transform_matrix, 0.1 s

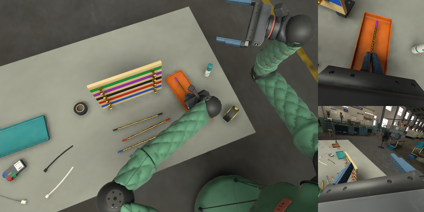R 641 -378 490, 95 30 -12, 32 -87 38, 110. L 654 -289 25, 56 -26 -79, -42 -91 0, 7. Camera 532 127 1063, 19 -27 -94, -82 -57 -1
right matrix: -0.013 0.321 0.947 0.641 0.398 -0.867 0.299 -0.378 0.917 0.381 -0.117 0.490; gripper: 0.110
left matrix: 0.712 -0.418 0.564 0.654 -0.331 -0.908 -0.256 -0.289 0.619 -0.004 -0.785 0.025; gripper: 0.007

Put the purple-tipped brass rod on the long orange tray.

right matrix: -0.013 0.322 0.947 0.641 0.398 -0.867 0.300 -0.378 0.917 0.380 -0.117 0.490
left matrix: 0.713 -0.418 0.564 0.654 -0.330 -0.909 -0.256 -0.288 0.619 -0.004 -0.785 0.021; gripper: 0.000
